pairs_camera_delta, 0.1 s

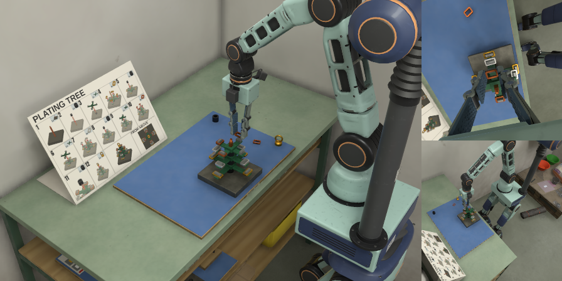R 88 -33 1645, 1 79 61, 79 38 -49, 25. Base. Camera 1156, 0 -79 -61

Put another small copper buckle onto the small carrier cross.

position x=+0 y=+0 z=+0 rotation rx=+0.0 ry=-0.3 rz=+0.2 grip=-6 | base forward=+0 left=+0 turn_left=+0.0
